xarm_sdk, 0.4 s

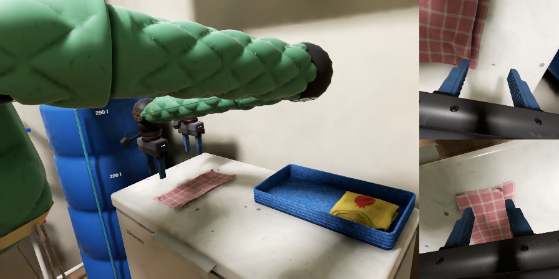R 541 131 116, 0 0 -100, 1 100 0, 48. L 773 203 107, 1 0 -100, 0 100 0, 60. Base. Camera 54 -635 504, 66 68 -31, 69 -72 -10
right.set_servo_cartesian([540.9, 131.3, 116.4, -179.9, 0.0, 179.6])
right.set_gripper_position(372)
left.set_servo_cartesian([773.0, 203.4, 106.7, -179.9, 0.4, 179.8])
left.set_gripper_position(463)
base.move(0.0, 0.0, 0.0)

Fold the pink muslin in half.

right.set_servo_cartesian([552.0, 145.9, 78.9, -179.7, 0.3, 179.6])
right.set_gripper_position(226)
left.set_servo_cartesian([800.5, 179.4, 76.6, -180.1, 0.2, 179.8])
left.set_gripper_position(169)
base.move(0.0, -0.1, 0.0)
